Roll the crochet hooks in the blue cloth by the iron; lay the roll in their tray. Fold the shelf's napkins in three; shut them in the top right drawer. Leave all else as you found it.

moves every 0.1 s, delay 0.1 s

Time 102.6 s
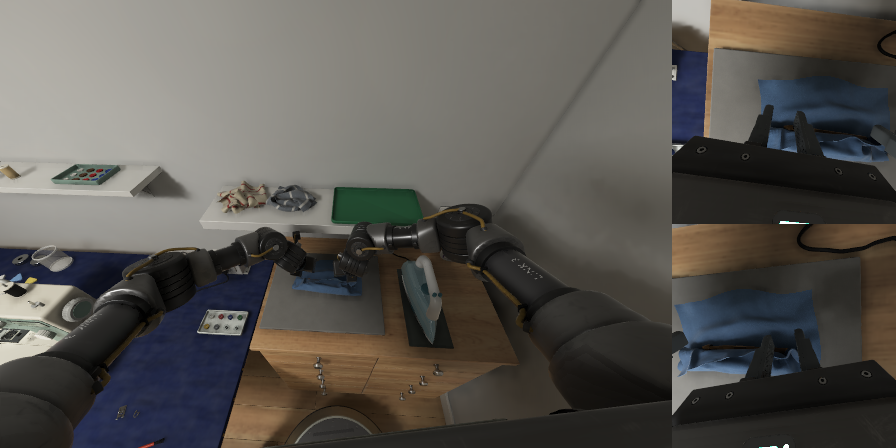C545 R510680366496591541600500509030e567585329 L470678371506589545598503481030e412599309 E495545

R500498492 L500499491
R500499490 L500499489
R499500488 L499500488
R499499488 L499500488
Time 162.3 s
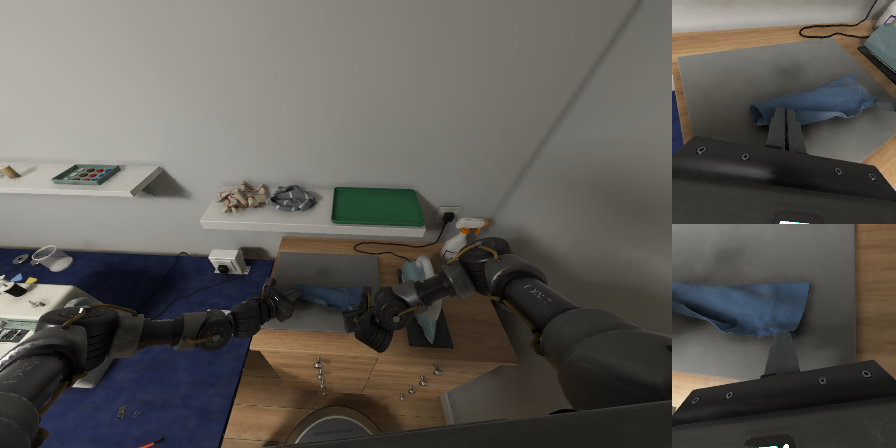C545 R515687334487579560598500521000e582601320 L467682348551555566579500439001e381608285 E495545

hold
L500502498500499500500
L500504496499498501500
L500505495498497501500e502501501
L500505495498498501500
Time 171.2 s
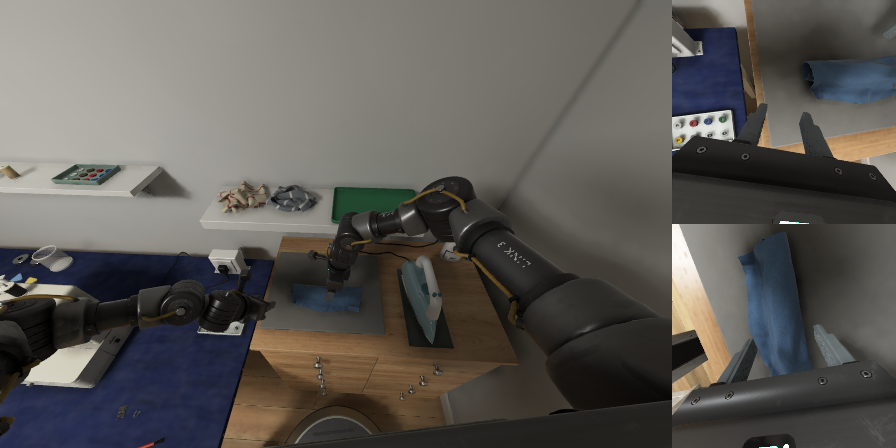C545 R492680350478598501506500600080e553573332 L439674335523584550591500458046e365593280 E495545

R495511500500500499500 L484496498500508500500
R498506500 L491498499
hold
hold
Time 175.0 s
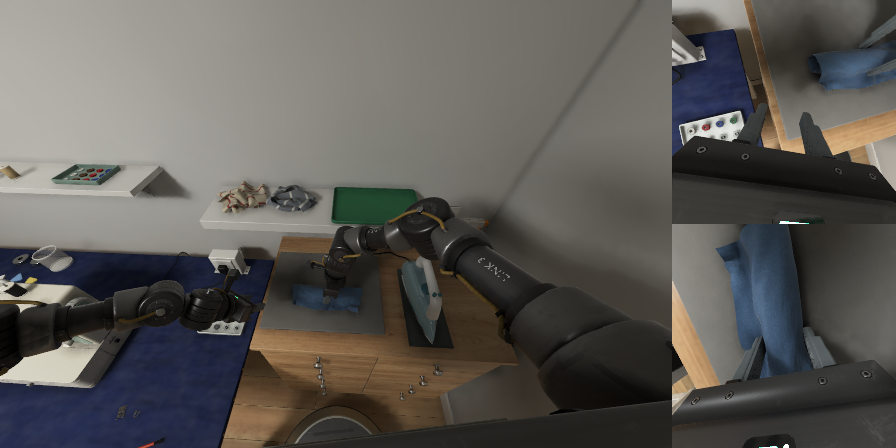C545 R490690350479598501506500600053e548582329 L435673334526584548588500452046e361590277 E495545

hold
hold
R500500500500500500497
hold
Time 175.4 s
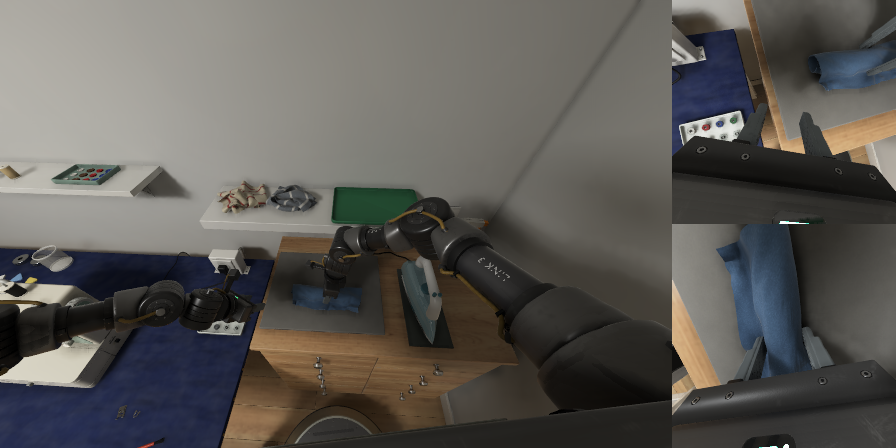C545 R490690350479598501506500600050e548582329 L435673334526584548588500452046e361590277 E495545

R500500500500500500497
hold
hold
hold
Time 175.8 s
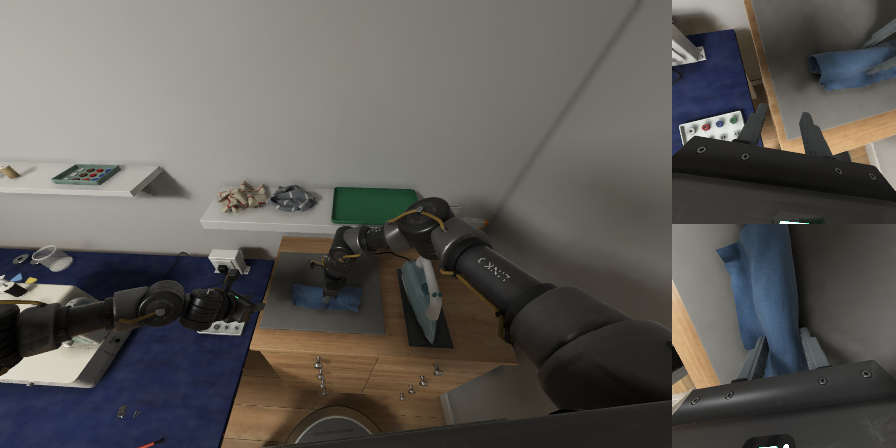C545 R490690350479598501506500600045e548582329 L435673334526584548588500452046e361590277 E495545

R500500500500500500497
hold
R500500500500500500497
hold
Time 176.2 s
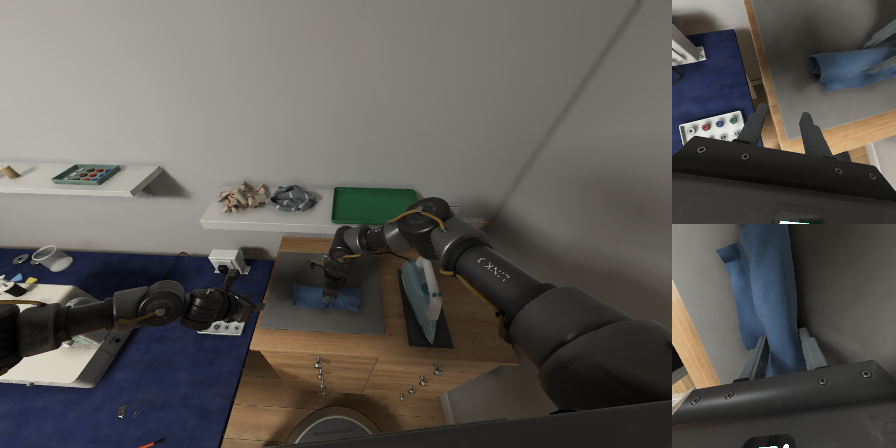C545 R490690350479598501506500600042e548582329 L435673334526584548588500452046e361590277 E495545

R500500500500500500497
hold
R500499500501500500497
hold
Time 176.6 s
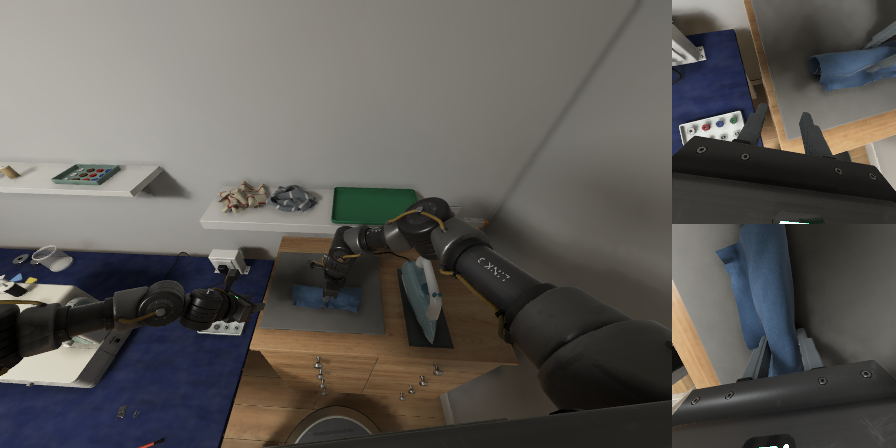C545 R490690350479598501506500600034e548582329 L435673334526584548588500452046e361590277 E495545

R500500500500500500497
hold
hold
hold
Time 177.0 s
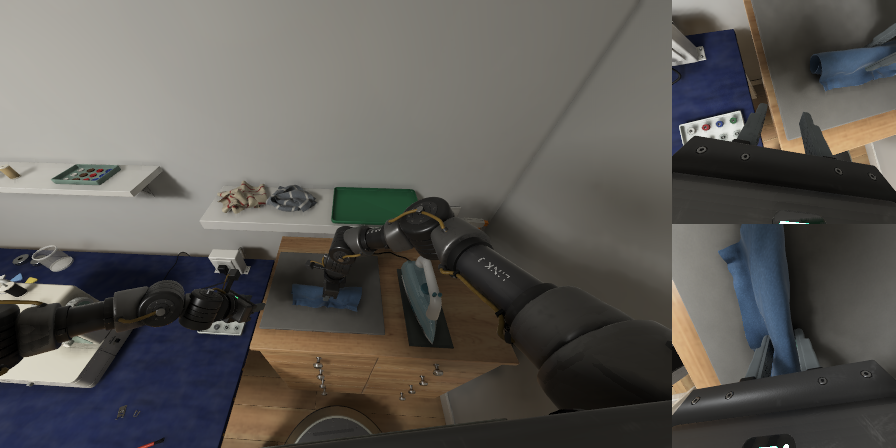C545 R490690350479598501506500600030e548582329 L435673334526584548588500452046e361590277 E495545

R501500500500500500497
hold
R500500500500500500497
hold
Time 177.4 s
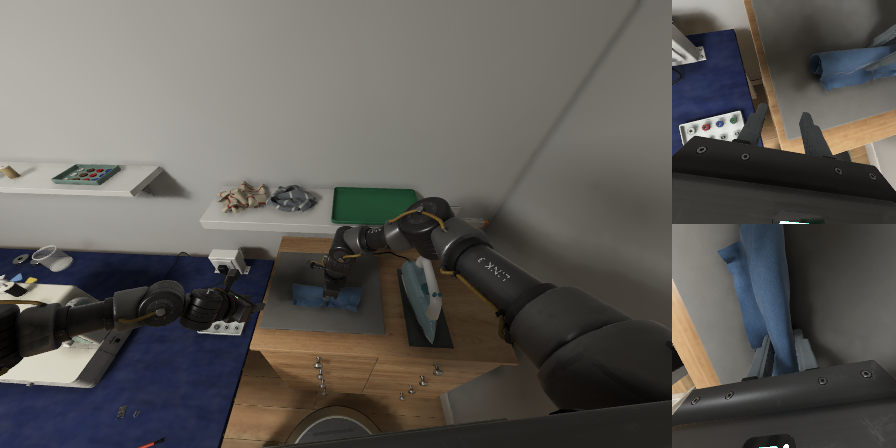C545 R490690350479598501506500600026e548582330 L435673334526584548588500452046e361590277 E495545

hold
hold
R500500500500500500497
hold
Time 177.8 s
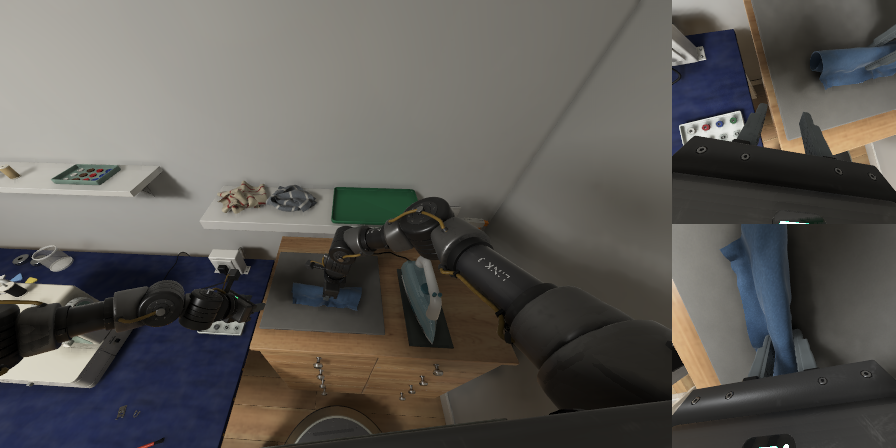C545 R490690350479598501506500600025e548582330 L435673334526584548588500452046e361590277 E495545

hold
hold
hold
hold
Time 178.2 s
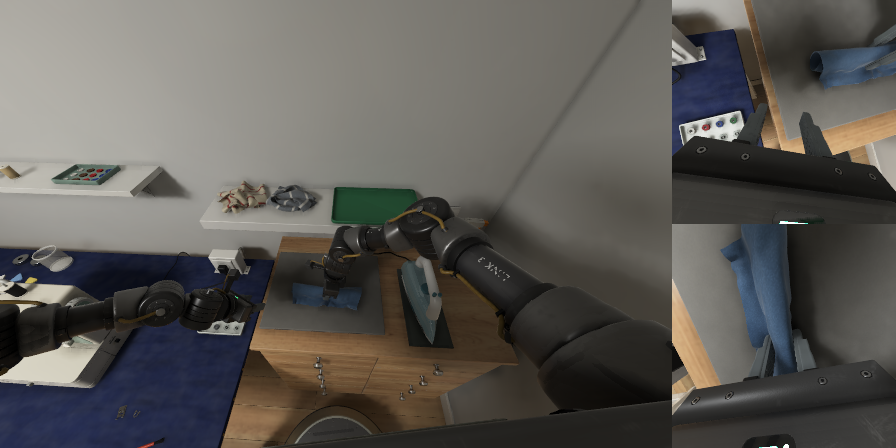C545 R490690350479598501506500600025e548582330 L435673334526584548588500452046e361590277 E495545

hold
hold
hold
hold
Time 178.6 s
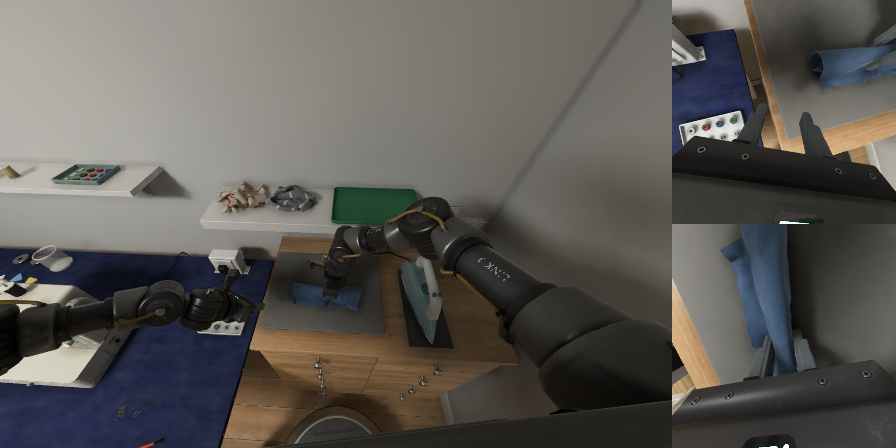C545 R490690350479598501506500600025e548582330 L435673334526584548588500452046e361590277 E495545

hold
hold
hold
hold
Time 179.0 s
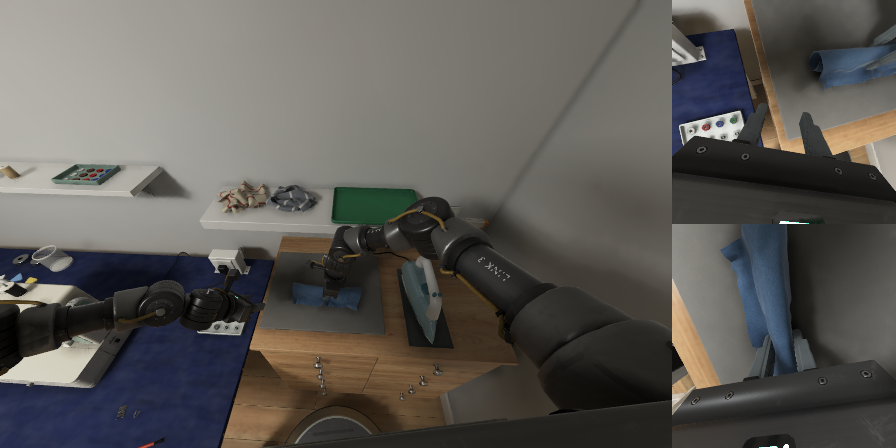C545 R490690350479598501506500600025e548582330 L435673334526584548588500452046e361590277 E495545

hold
hold
hold
hold
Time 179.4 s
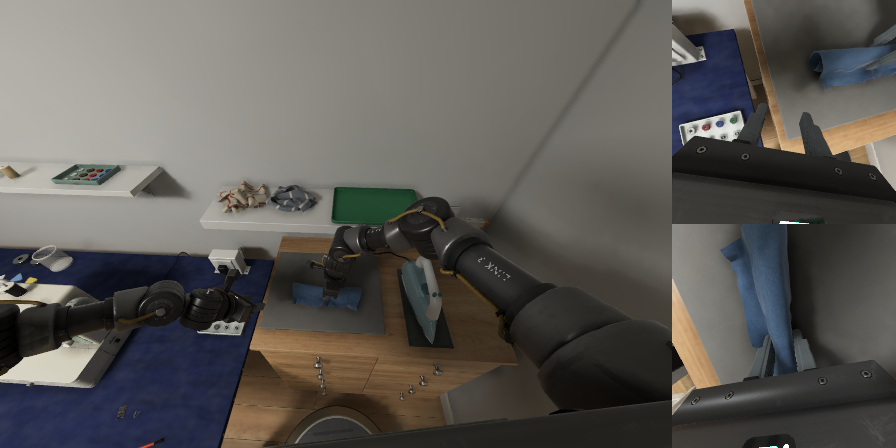C545 R490690350479598501506500600025e548582330 L435673334526584548588500452046e361590277 E495545

R500492499501500500500
R501483499502500500500
R501472499503500500500
R502466498504500500497
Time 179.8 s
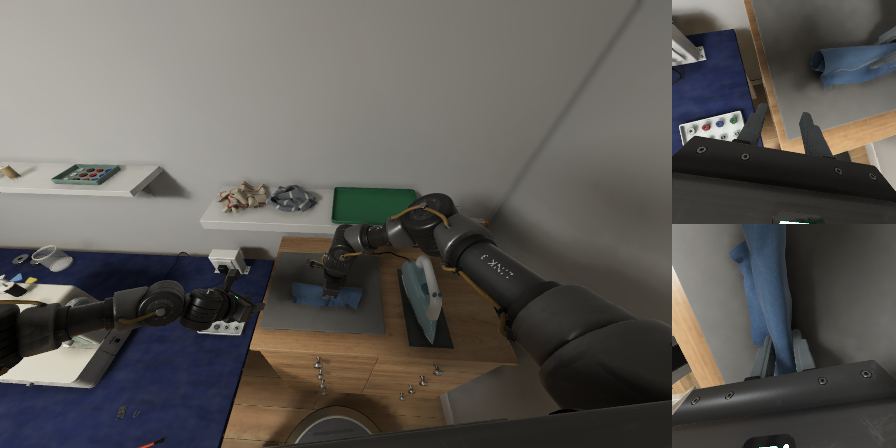C545 R491685349479598503506498600023e551577331 L435673334526584548588500452046e361590277 E495545

R503462497506500500500
R505462496507500499500
R507462495507500499500
R508462495507500500497
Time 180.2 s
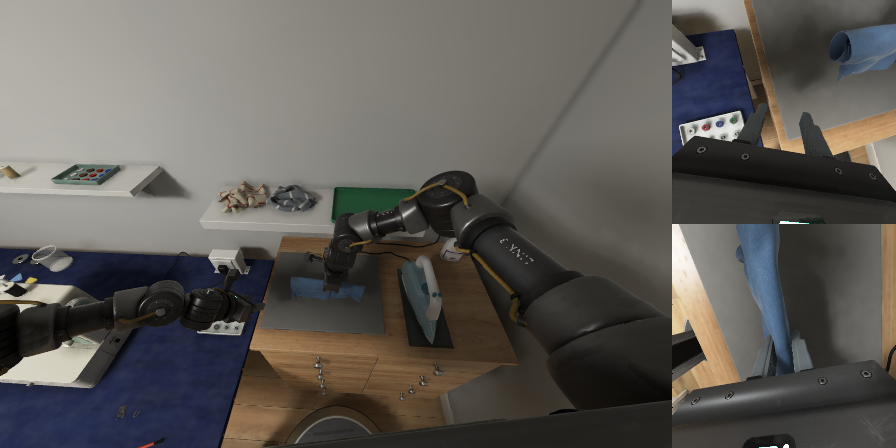C545 R492670348480597512506489599020e557564334 L435673334526584548588500452046e361590277 E495545

R510463495507500500500e510468503
R511465496507500499497e508469502
R508479498
R502493499501500500497
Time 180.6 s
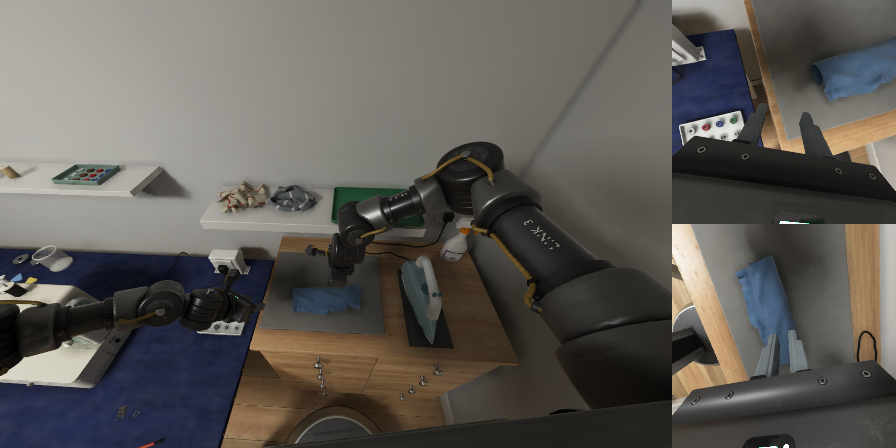C545 R496655346480596522506479598014e561553336 L435673334526584548588500452046e361590277 E495545

hold
R500501500500500500497
hold
R500500500500500500497
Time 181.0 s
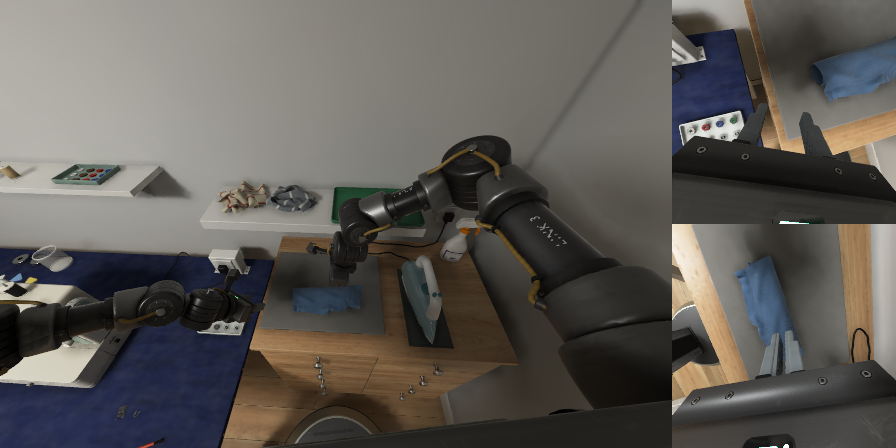C545 R496654346480595522506479597006e561553335 L435673334526584548588500452046e361590277 E495545

hold
hold
R503502500499500500508 L504500502500503501503
R505505501499499500514 L508500503499507502506
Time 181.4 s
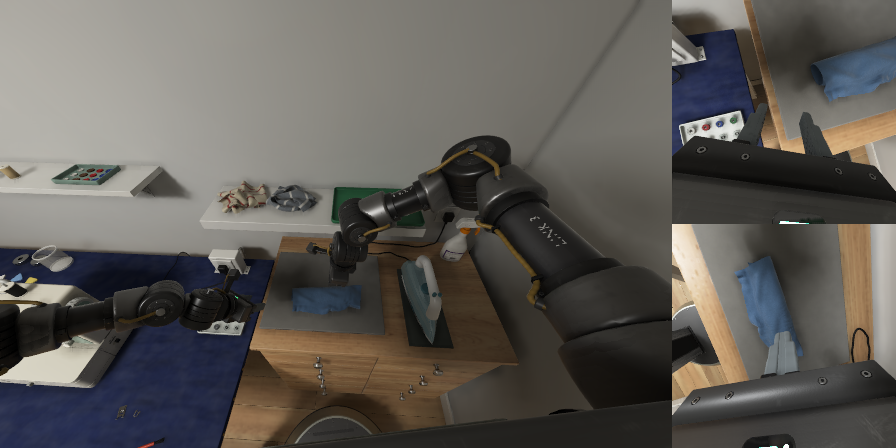C545 R496654346480595522506479597000e561553336 L435673334526584548588500452046e361590277 E495545

R508508502498499500500 L512501505498511502500
R510511502497498500519 L514502506498513503505
R511512502497498500500 L516502507498515503500
R511513502497498500510 L516502507498515503504
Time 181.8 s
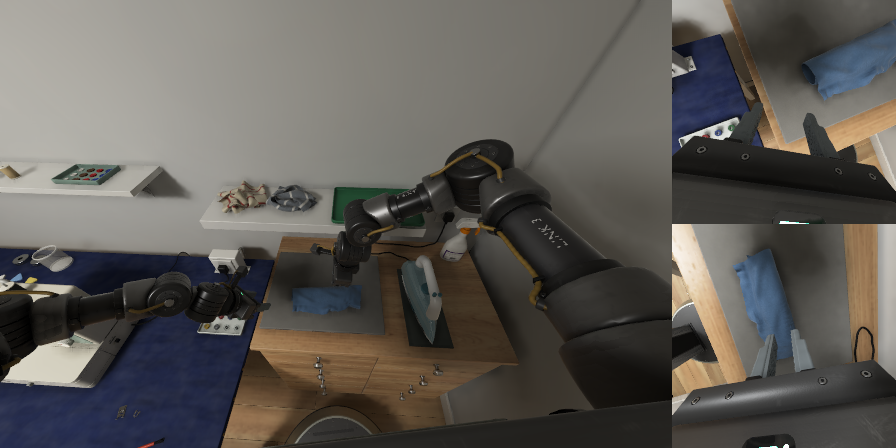C545 R499658347480596518504482598024e565556335 L440674336531586541579502438058e366589284 E495545

R510513502496498500500 L516502507498516503500
R510513502496498500509 L516503506497516504504
R511513502497498500500 L516502507497515504500
R511513502497498500510 L516502507498515503505
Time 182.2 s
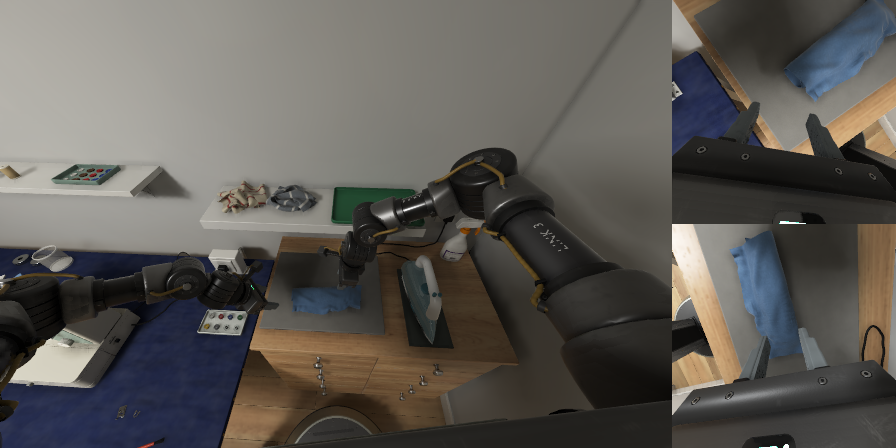C545 R504664348479597513501487599043e568560335 L447675339535589531562503422066e373588292 E495545

R511513502497498500500 L516502507498515503500
R511512502497498500509 L516503506498515503504
R510512501497498500500 L515502506498516504500
R511513502497498500510 L515503506498516504505
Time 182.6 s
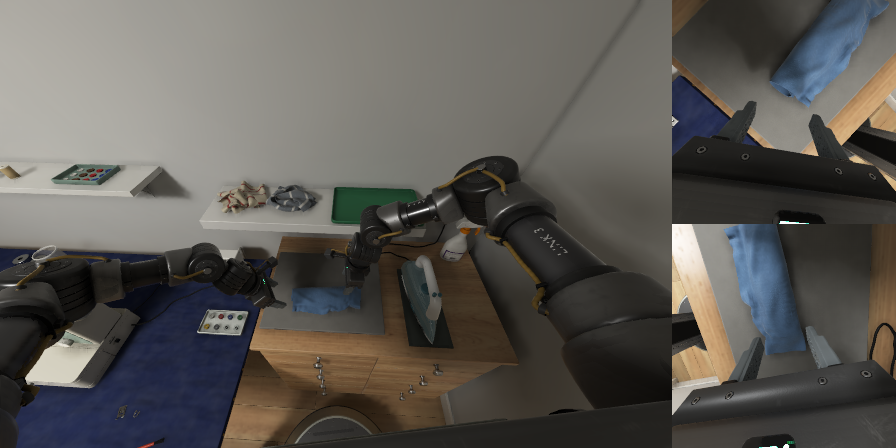C545 R508669349479597509499491600062e570563335 L453676342536591522546503411075e378587298 E495545

R511513502497498500500 L516502508498515503500
R511513502496499500509 L516502507497515503504
R510512502496499500500 L515502506498515504500
R510512502497498500505 L514502506498514503500
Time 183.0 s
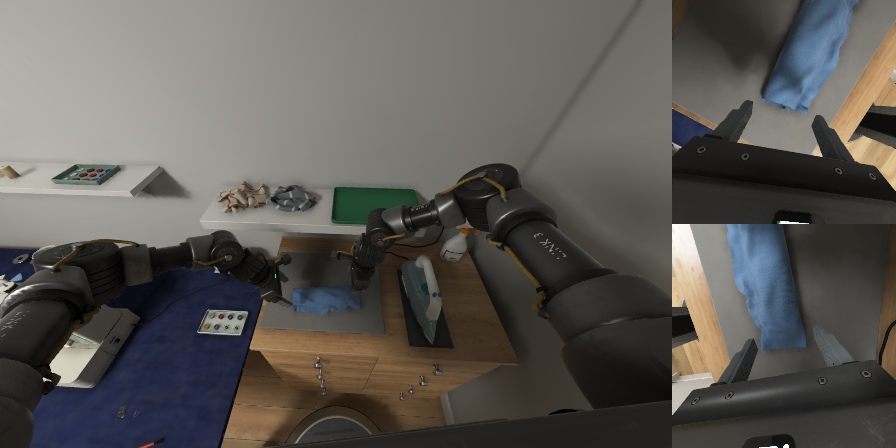C545 R513675350479598502496497600081e573567334 L460677345535593509522501402084e391584308 E495545

R508509501498498500500 L511501505498511502500
R506507500 L508501504499509502500
hold
R501501500 L501500501500501501503
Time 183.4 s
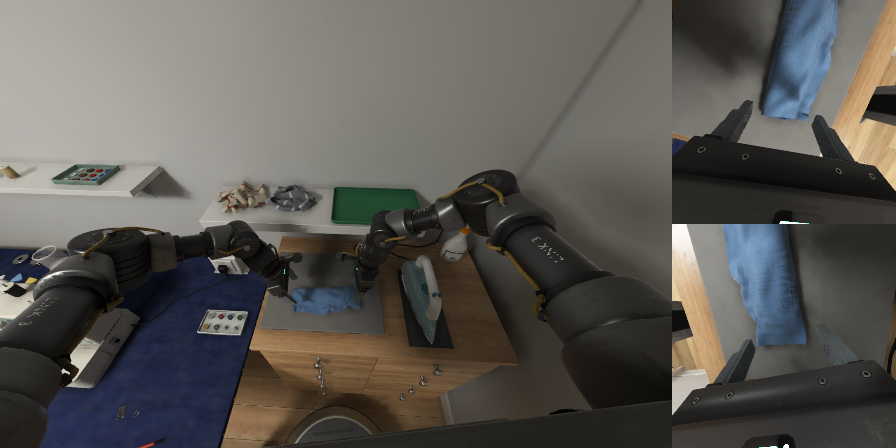C545 R515678350479598499494499600086e573569333 L464678347533594502507500400084e398583311 E495545

L500499500500500500500
hold
hold
R500500500
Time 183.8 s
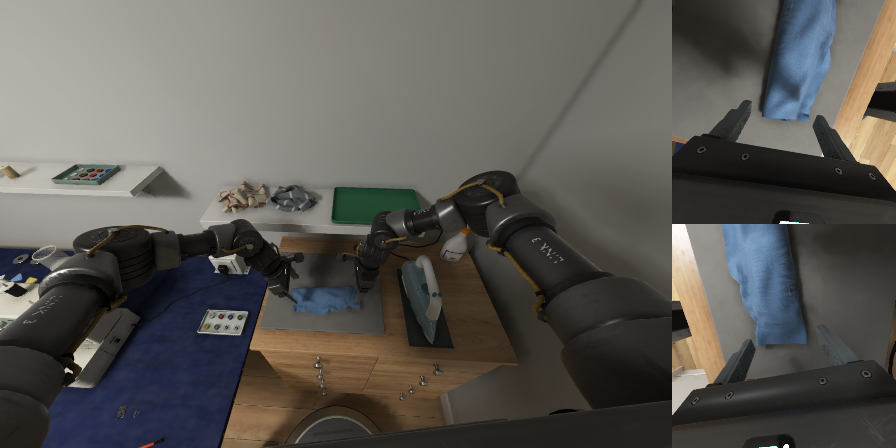C545 R516678350479598499494499600086e574569333 L464678347533594502506500400087e399583312 E495545

R500500500499500500500
hold
hold
hold
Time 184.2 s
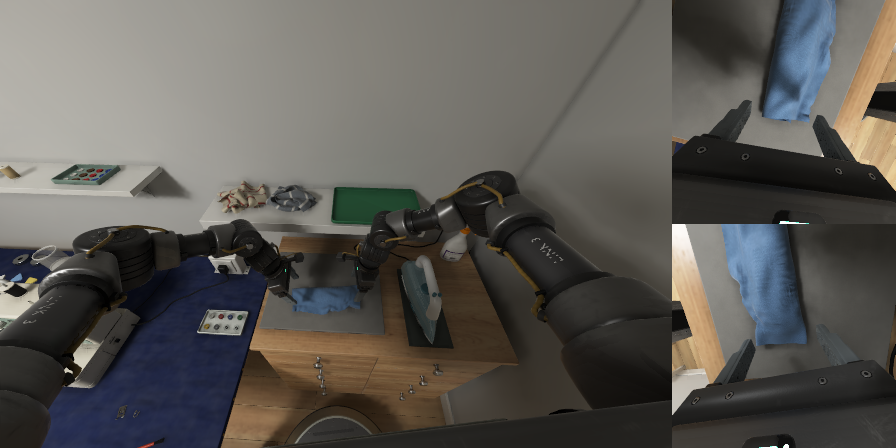C545 R516678350479598499494500600086e573569333 L464678347533594502506500400087e399583312 E495545

R500504499 L500505499
R500509499 L500510499500500500497
R500514500 L500514500
R500516500 L500516501
R500518499 L501518500
